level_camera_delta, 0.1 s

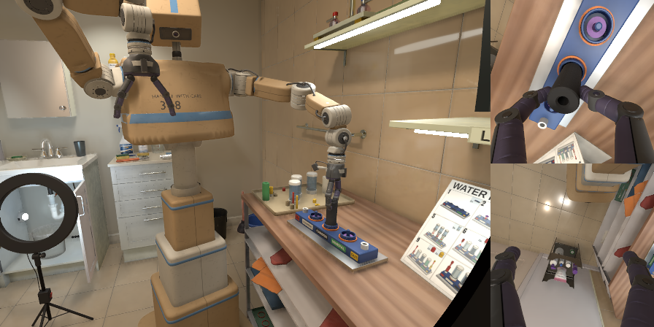R -276 15 747, 0 100 0, 86 0 52, 126, tips 0 -74 146, 0 74 147. L 303 350 880, -4 100 -6, 61 7 79, 28, tips 0 14 143, 0 -30 145. Base. Camera 1286, 0 22 98, 100 2 0

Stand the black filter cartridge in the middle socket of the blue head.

R501500500500500500500 L498516504502500500485t500473486i500549476 B500500500
